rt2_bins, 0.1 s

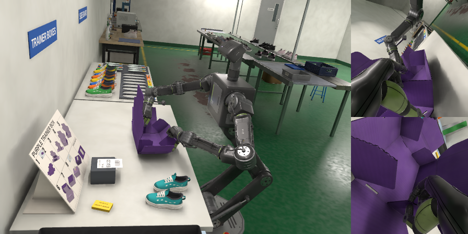R 495 -129 55, 35 3 -94, -6 100 1, 0, tips 17 38 105, 20 51 106, 7 45 63, -10 43 55, -22 42 51. L 344 108 88, 29 -49 -82, -3 86 -52, 71, tips 15 12 123, 15 -104 124, 6 -43 74, -10 -41 66, -21 -39 60. Base. Camera 637 1528 839, -19 -90 -39, -98 15 12

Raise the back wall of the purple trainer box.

0 128 128 128 128 128 128 254 128 128 128 128 128 128 128 128 128 128 128 128 128 128 128 128 128 127 128 128 128 67 128 128 128 128 128 128 128 128 128 128 128 128 128 128 128 128 128 128
